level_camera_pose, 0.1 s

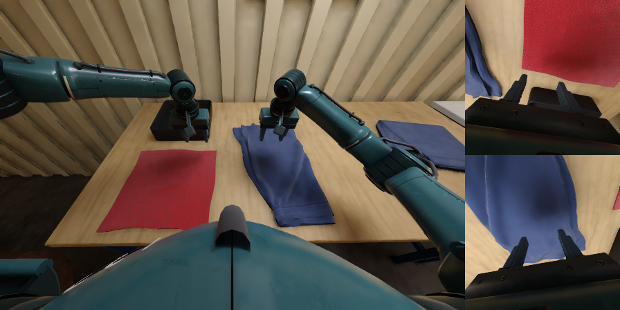R 142 379 427, -1 98 18, -100 -1 0, 60. L -130 379 421, 0 99 17, -100 0 0, 60. Base. Head 0 48. Camera 1287, 0 74 67, 100 0 0
R536595357499598518400499500060 L468595355500599517400500500060 B500500500 E500500

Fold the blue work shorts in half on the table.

B500488500
